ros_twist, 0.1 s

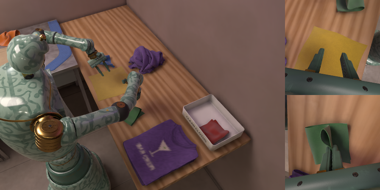R 486 15 864, -22 -3 -98, 86 47 -21, 3. L 434 283 942, 27 -48 -83, -96 -14 -23, 40. Base. Camera 192 -804 1984, 27 58 -77, 89 -45 -3

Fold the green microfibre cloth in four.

right_twist: {linear: {x: 0.044, y: 0.018, z: -0.048}, angular: {x: 0.10, y: -0.06, z: 0.01}}
right_gripper: {position: 0.000}
left_twist: {linear: {x: 0.000, y: 0.000, z: 0.000}, angular: {x: 0.00, y: 0.00, z: 0.00}}
left_gripper: {position: 0.040}
cmd_vel: {linear: {x: 0.000, y: 0.000}, angular: {z: 0.00}}
